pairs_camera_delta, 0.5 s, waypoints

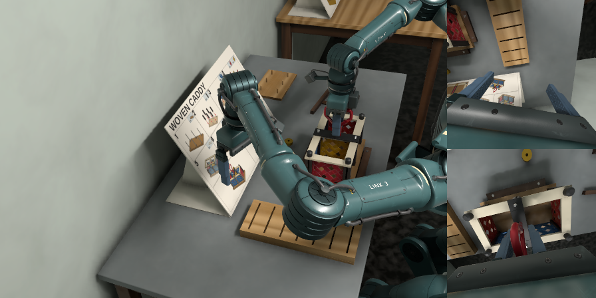R 308 -59 1326, 9 77 63, 38 -61 70, 30. L 47 37 1115, 8 77 63, -69 50 -52, 110. Base. Camera 954, -8 -77 -63

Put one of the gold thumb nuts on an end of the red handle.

R: position x=-2 y=-27 z=-22 rotation rx=+0.1 ry=+0.0 rz=-0.1 grip=-1 | L: position x=+0 y=+0 z=+0 | base forward=+0 left=+0 turn_left=+0.0
